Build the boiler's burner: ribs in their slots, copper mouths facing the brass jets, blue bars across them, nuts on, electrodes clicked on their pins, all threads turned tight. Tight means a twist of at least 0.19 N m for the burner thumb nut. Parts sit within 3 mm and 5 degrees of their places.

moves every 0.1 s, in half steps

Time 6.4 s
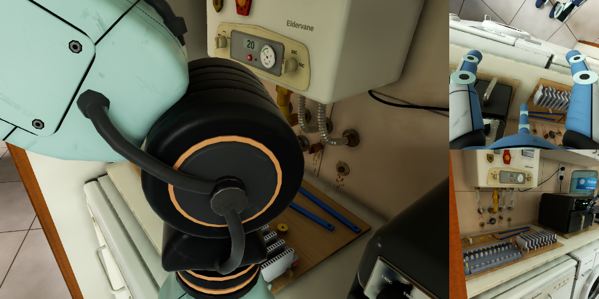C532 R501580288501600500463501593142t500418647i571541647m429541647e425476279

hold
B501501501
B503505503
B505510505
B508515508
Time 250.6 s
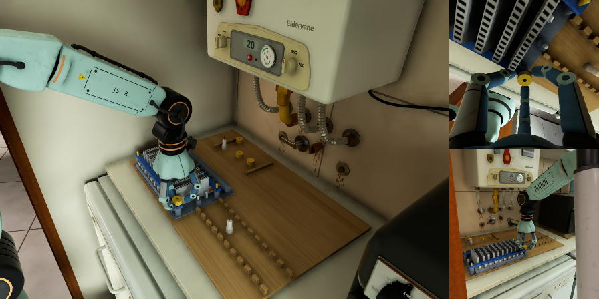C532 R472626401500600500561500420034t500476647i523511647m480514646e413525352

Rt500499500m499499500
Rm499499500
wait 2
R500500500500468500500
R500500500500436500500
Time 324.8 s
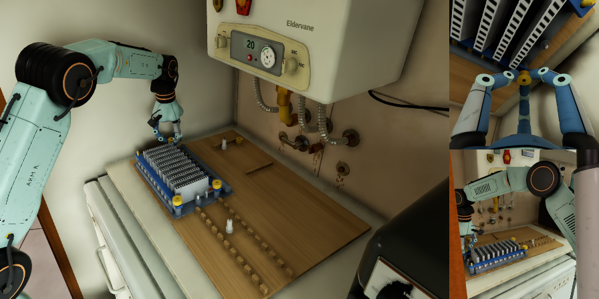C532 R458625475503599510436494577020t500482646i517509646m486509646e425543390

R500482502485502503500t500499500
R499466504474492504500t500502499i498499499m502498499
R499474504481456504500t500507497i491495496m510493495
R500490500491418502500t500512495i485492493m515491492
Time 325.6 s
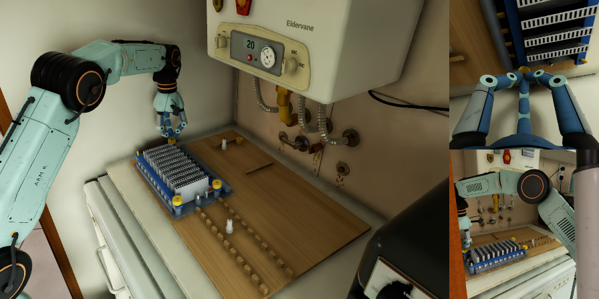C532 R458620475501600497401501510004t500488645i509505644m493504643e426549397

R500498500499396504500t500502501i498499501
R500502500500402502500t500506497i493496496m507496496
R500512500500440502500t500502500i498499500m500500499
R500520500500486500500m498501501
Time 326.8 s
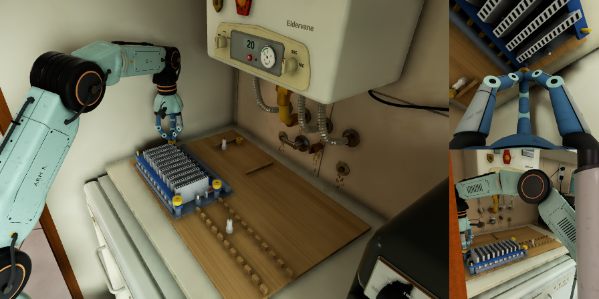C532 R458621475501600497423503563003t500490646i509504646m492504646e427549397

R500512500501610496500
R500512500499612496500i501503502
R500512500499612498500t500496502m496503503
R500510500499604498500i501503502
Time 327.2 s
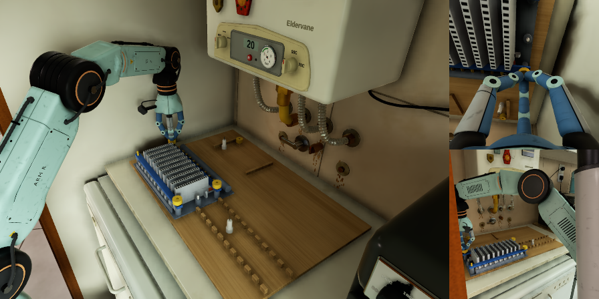C532 R458621475501600497493503600003t500490646i508504646m492504646e426549397

R500500500499566498500i502504502
R502492500500518500500m495503502
R502490500500462502500t500500499
R500494500499416504500t500502499i500499500m499500500
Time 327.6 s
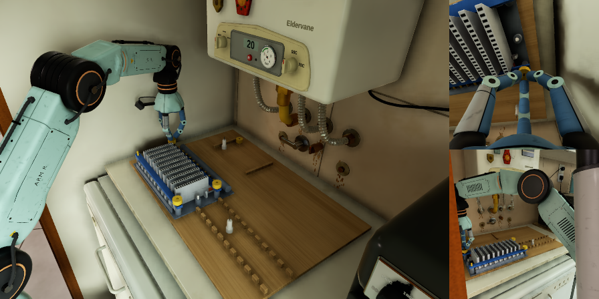C532 R458620475501600497508503600010t500487648i510508648m488507648e426549397

R500498500499396504500i499498499m502498499
R500500500501392504500
R500500500501388504500m502499499
R500500500499388504500
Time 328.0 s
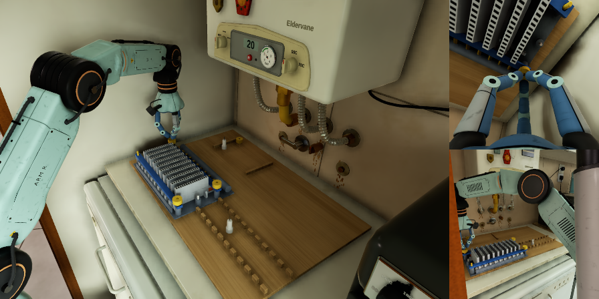C532 R458620475501600497435503576007t500489647i509506647m490506647e426549397

R500500500500390502500
R500500500499392504500
R500500500499390504500
R500502500501392504500
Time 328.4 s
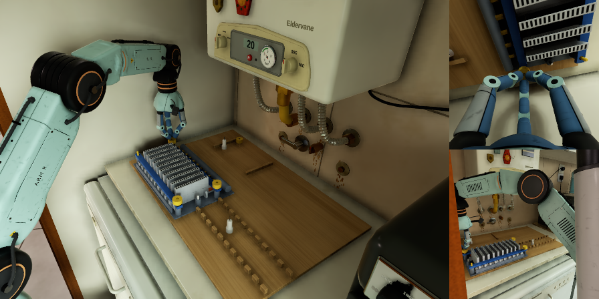C532 R458620475501600496401501514006t500489647i509506647m490506647e426549397

R500500500501390504500
R500502500499398504500
R500512500500438502500
R500520500500484500500
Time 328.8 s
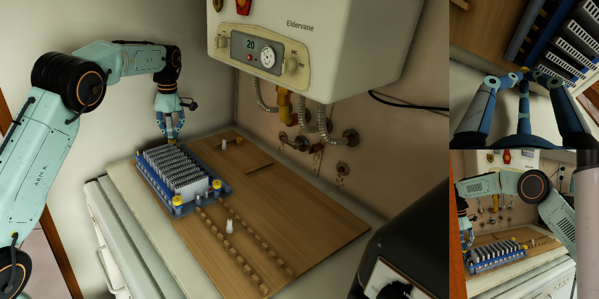C532 R458621475501600497420499440006t500489647i509506647m490506647e427549397

R500514500500542498500
R500514500499586496500
R502512500499606496500t500501499
R502512500499612496500m500500501
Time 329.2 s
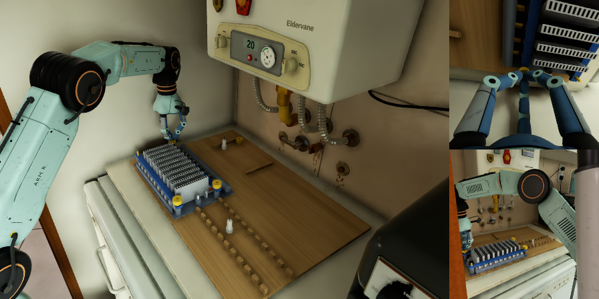C532 R458621475501600497401501486006t500488647i509505646m491505646e426549397

R502512499499612498500t500502499
R500512498499610498500
R500512498499612496500
R500512498499612496500m500499501
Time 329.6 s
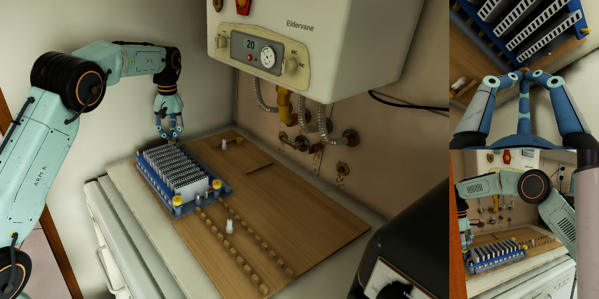C532 R458621475501600497416502554006t500489647i509505646m491506646e426549397

R500512498499612496500
R502512500499612496500
R502512500499612498500t500499500
R502512500499604498500i499502501
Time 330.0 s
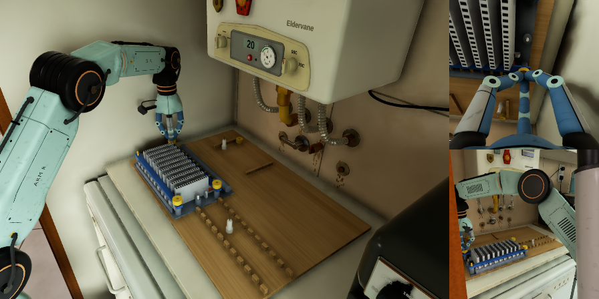C532 R458621475501600497493503600003t500490646i509504646m493505646e426549397

R502512499499566498500m497500501
R500512498498528500500
Ri500503501
Rm497499502
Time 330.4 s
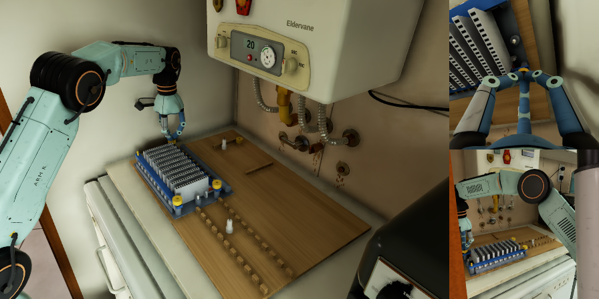C532 R458621475501600497522502598004t500489646i509504646m492506646e426549397

R502510499
R502500499i500503502m496499502
R502490499498494500500i500504502
R500490500500456502500
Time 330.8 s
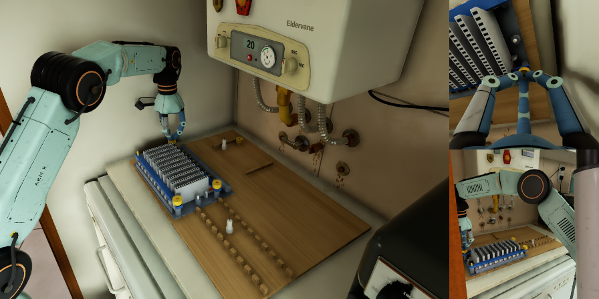C532 R458621475501600497520503598006t500489646i509507648m490504648e426549397

R500494500500414502500i500500499m500501499
R500500500499394504500i500498499m502501499
R500500500499392504500
R500500500499392504500
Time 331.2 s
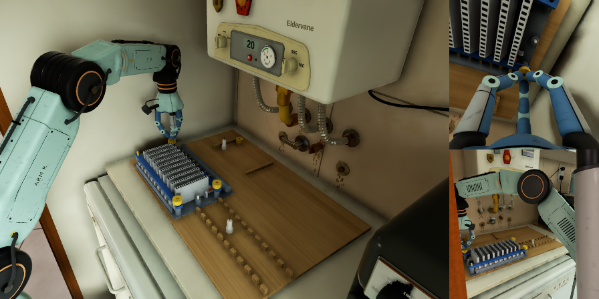C532 R458620475501600497460503592006t500489646i509507647m490505647e426549397

R500500500501390504500i500499500
R500500500501390504500
R500500500499392504500
R500500500499392504500
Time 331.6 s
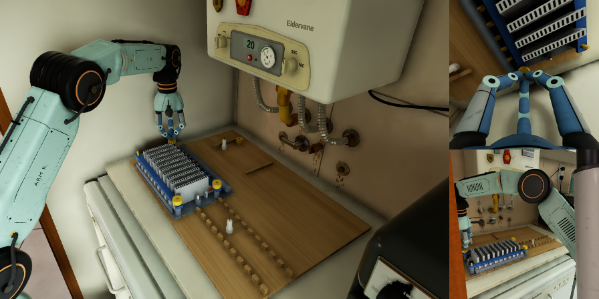C532 R458620475501600497403501524006t500489646i509505647m491505647e426549397

R500502500499390504500
R500500500499392504500
R500502500501398504500
R500512500501436502500
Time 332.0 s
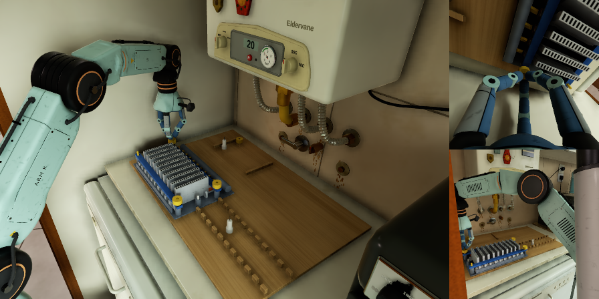C532 R458620475501600497415499448006t500489646i509505647m491505647e427549397

R500520500500482500500
R500516500500542498500
R500514500499588496500
R500514500499608496500
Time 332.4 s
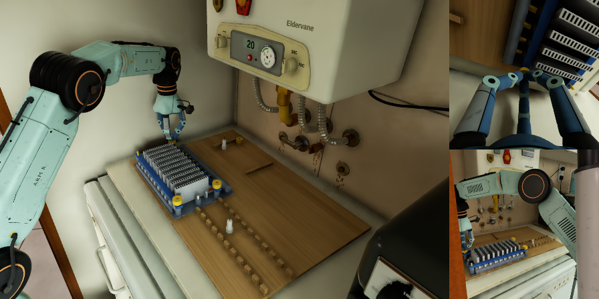C532 R458621475501600498409500458005t500489646i509505647m491505646e426549397

R502514500499610498500t500501501
R502512500500612498500
R502512500499612496500
R500514500499612496500
